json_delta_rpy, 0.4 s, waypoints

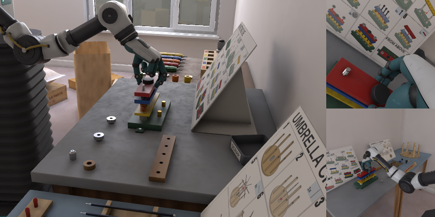R 644 -363 916, -1 1 -100, 99 -17 -1, 38, tips 15 21 124, 24 74 126, 7 74 125, -9 40 58, -21 40 52. Base. Camera 675 -1300 1232, 2 92 -40, 100 -1 3

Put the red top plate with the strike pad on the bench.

{"arm": {"position": {"x": -0.2, "y": -0.6, "z": 38.3}, "rotation": {"roll": 0.0, "pitch": -0.3, "yaw": 0.0}, "grip": 0.24, "thumb": {"thumb_x": 2.1, "thumb_y": 30.4, "thumb_z": -9.3}, "index": {"index_x": -1.3, "index_y": -16.2, "index_z": -4.3}, "middle": {"middle_x": -0.7, "middle_y": -15.2, "middle_z": -5.0}, "ring": {"ring_x": -1.0, "ring_y": 1.5, "ring_z": -1.5}, "little": {"little_x": 0.1, "little_y": 1.0, "little_z": -0.9}}, "base": {"forward": 0.0, "left": 0.2, "turn_left": 0.0}}
